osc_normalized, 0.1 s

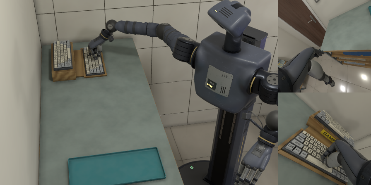R 110 -828 39, 1 -1 -100, 80 -60 1, 0, tips 13 39 124, 17 50 125, 6 43 72, -9 40 64, -21 39 58. L 459 355 222, 0 0 -100, -100 0 0, 96, tips 15 12 123, 21 -106 124, 4 -106 125, -13 -107 122, -28 -104 102. Base. Camera 1396 694 1284, -59 -54 -61, -68 74 1

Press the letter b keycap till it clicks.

[0.000, 0.000, 0.000, 0.000, 0.000, 0.000, 1.00, 0.000, 0.000, 0.000, 0.000, 0.000, 0.000, 0.000, 0.000, 0.000, 0.000, 0.000, 0.000, 0.000, 0.000, 0.000, 0.000, 0.000, 0.000, 0.000, 0.000, 0.000, -1.00, 0.000, 0.000, 0.000, 0.000, 0.000, 0.000, 0.000, 0.000, 0.000, 0.000, 0.000, 0.000, 0.000, 0.000, 0.000, 0.000, 0.000, 0.000]
